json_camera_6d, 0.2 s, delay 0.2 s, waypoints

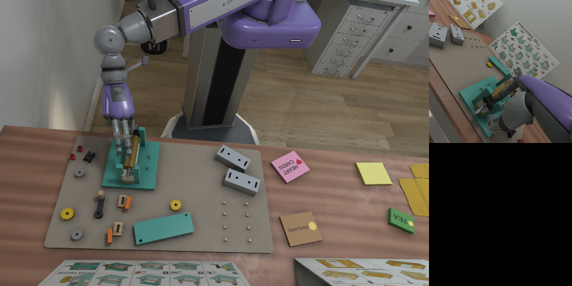R -244 -41 804, -18 62 76, 34 77 -54, 72, tips 20 21 123, 20 67 123, 4 150 97, -18 141 93, -17 29 64. Base. Camera 766, 18 -57 -81
{"arm": {"position": [-0.244, -0.041, 0.804], "rotation": [0.923, -0.159, 0.352, 0.339, 0.768, -0.544], "gripper": 0.072, "thumb": [0.020, 0.021, 0.123], "index": [0.020, 0.067, 0.123], "middle": [0.004, 0.150, 0.097], "ring": [-0.018, 0.141, 0.093], "little": [-0.017, 0.029, 0.064]}, "base": [0.000, 0.000, 0.000]}

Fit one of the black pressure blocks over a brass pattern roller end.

{"arm": {"position": [-0.241, -0.048, 0.793], "rotation": [0.925, -0.166, 0.342, 0.339, 0.768, -0.543], "gripper": 0.073, "thumb": [0.020, 0.021, 0.123], "index": [0.023, 0.067, 0.123], "middle": [0.004, 0.150, 0.097], "ring": [-0.018, 0.141, 0.093], "little": [-0.017, 0.029, 0.064]}, "base": [0.000, 0.000, 0.000]}
